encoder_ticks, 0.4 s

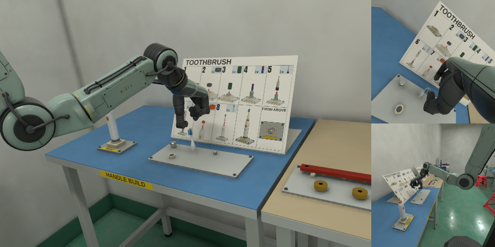R joints 8 9 99 14 -73 -22, 625 -15 101, 0 1 -100, 97 24 0, 23, tips 22 27 129, 22 86 131, 8 52 89, -13 49 80. Torso joints 745. Camera 48 -705 445, 59 73 -35, 74 -66 -13
2144,2145,3177,2208,1213,1800,23,22,27,129,22,86,131,8,52,89,-13,49,80,745

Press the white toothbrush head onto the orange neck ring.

2144,2143,3163,2207,1231,1792,23,22,27,129,22,86,131,8,52,89,-13,49,79,745
